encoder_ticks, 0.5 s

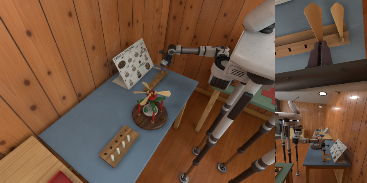R joints 84 84 -97 107 -104 72 -155, 710 -237 98, 25 0 -97, 0 -100 0, 5. Torso joints 669. Base. Camera 228 832 990, 40 -57 -72, -81 -58 0
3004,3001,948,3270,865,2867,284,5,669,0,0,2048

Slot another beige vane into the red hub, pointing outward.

2996,3027,964,3361,846,2906,454,0,669,0,0,2048
